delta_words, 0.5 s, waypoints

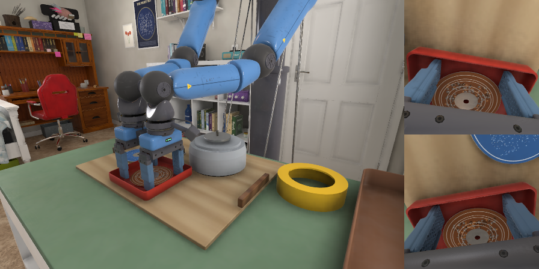R -183 269 550, 0 100 0, 63 0 78, 86. L -101 269 484, 0 100 1, -63 0 -78, 86. Base. Camera 295, -1 31 95, 100 2 0

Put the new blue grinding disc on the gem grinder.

R left 3 up 25 away 3 tipaway 0 close 10 L right 1 up 26 tipaway 0 close 10 B500500500
